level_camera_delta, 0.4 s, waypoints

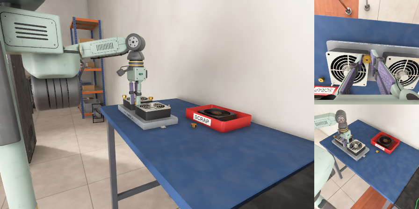R -90 169 755, 0 100 -1, -55 0 84, 20. Base. Camera 255, 0 24 97, 100 -1 0

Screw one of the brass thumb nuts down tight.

R500498501500528499490 B500500500
